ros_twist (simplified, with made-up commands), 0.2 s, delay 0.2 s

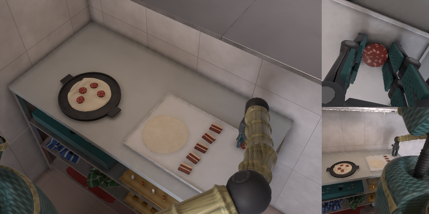R 874 -411 26, 0 0 -100, 2 -100 0, 35. Camera -17 -600 1340, 51 35 -78, 55 -83 -1

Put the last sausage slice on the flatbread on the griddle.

twist: {linear: {x: -0.008, y: 0.027, z: 0.076}, angular: {x: 0.00, y: 0.00, z: 0.00}}
gripper: {position: 0.035}
